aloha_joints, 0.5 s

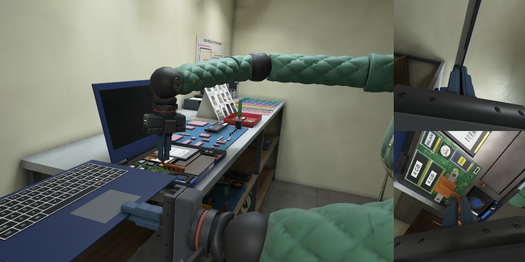R joints 91 0 -96 77 -89 84 -62, 772 271 69, 0 0 -100, -66 -75 0, 7. L joints 61 97 -93 122 -57 -40 49, 654 613 89, 100 0 0, 0 0 100, 3. Torso joints 603. Base. Camera 392 999 343, 35 -91 -23, -93 -37 6
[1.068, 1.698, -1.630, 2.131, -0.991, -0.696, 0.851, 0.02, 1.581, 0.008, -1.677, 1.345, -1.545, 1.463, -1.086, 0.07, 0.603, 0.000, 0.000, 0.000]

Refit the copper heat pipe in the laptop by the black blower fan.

[1.068, 1.696, -1.633, 2.129, -1.004, -0.706, 0.861, 0.00, 1.546, 0.003, -1.700, 1.335, -1.572, 1.432, -1.087, 0.00, 0.603, 0.000, 0.000, 0.000]
